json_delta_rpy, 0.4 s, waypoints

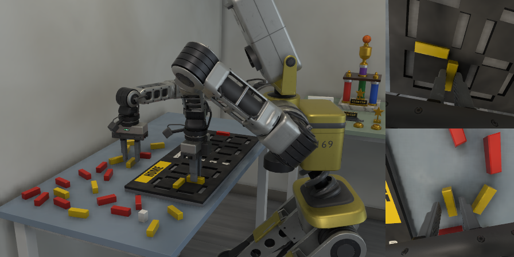R 498 -179 29, 0 0 -100, 97 -26 0, 33. L 281 -3 40, 0 -1 -100, -39 -92 1, 15. Base. Camera 277 1219 592, 1 -95 -31, -100 -1 0

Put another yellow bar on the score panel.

{"right": {"position": {"x": 0.4, "y": 0.1, "z": -5.8}}, "left": {"position": {"x": 0.0, "y": 0.0, "z": -5.6}, "grip": 0.00}}
